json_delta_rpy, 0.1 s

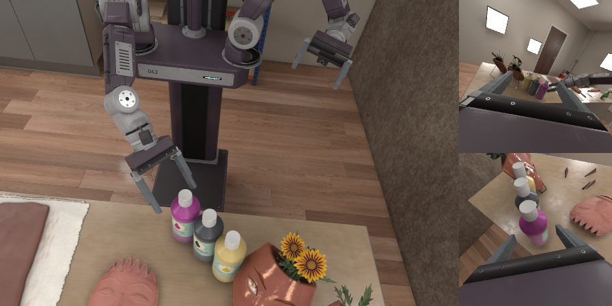R 638 41 132, 47 52 -71, 74 -67 0, 98. L 348 376 338, 91 -39 -8, -38 -91 14, 110. Camera 1074 141 836, -65 3 -76, -6 99 9

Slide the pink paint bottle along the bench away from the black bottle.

{"right": {"position": {"x": 7.1, "y": 9.2, "z": -13.1}}, "left": {"position": {"x": 1.0, "y": 0.3, "z": -0.4}}}
